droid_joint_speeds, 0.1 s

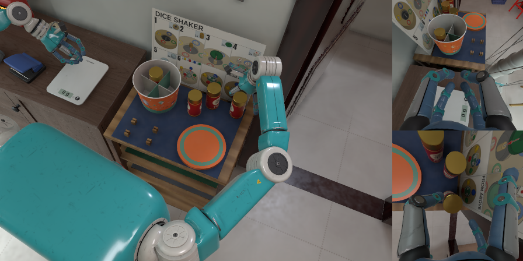R joints 77 37 -50 59 -97 83 -115, 634 -172 179, 18 30 -94, 86 -51 0, 69, tips 0 -41 123, 93 0 111, 0 41 123, -96 0 109. L joints 45 101 -44 109 140 -59 72, 418 353 240, 21 -67 -71, -53 -69 50, 20, tips 0 17 123, 17 0 123, 0 -17 123, -17 0 124. Torso joints 427. Camera -47 -351 1150, 41 21 -88, 51 -86 3

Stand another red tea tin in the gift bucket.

[-0.09, -0.02, -0.03, -0.03, -0.03, -0.10, -0.06, 0.45, 0.000, 0.000, 0.000, 0.000, 0.000, 0.000, 0.000, 0.000, 0.000, 0.000, 0.000, 0.000, 0.00, 0.00, 0.00, 0.00, 0.00, 0.00, 0.00, 0.84, 0.000, 0.000, 0.000, 0.000, 0.000, 0.000, 0.000, 0.000, 0.000, 0.000, 0.000, 0.000, 0.000]
